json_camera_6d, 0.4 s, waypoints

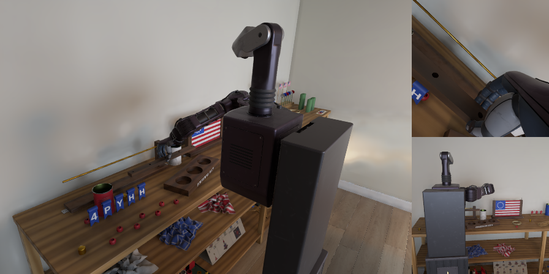R -182 92 1144, -11 90 43, -78 -35 52, 23, tips 12 22 104, 18 58 105, 3 58 105, -10 58 102, -23 55 92. Base. Camera 701, 3 -93 -37
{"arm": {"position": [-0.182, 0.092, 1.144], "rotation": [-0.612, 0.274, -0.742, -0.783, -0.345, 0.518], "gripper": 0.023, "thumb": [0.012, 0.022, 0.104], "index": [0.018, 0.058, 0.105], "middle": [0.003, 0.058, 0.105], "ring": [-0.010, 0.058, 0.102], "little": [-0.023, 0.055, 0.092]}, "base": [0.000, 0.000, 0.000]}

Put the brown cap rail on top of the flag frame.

{"arm": {"position": [-0.128, 0.028, 1.203], "rotation": [-0.598, 0.283, -0.750, -0.794, -0.338, 0.506], "gripper": 0.009, "thumb": [0.013, 0.037, 0.100], "index": [0.018, 0.050, 0.103], "middle": [0.004, 0.054, 0.104], "ring": [-0.011, 0.055, 0.102], "little": [-0.023, 0.055, 0.092]}, "base": [0.000, 0.000, 0.000]}
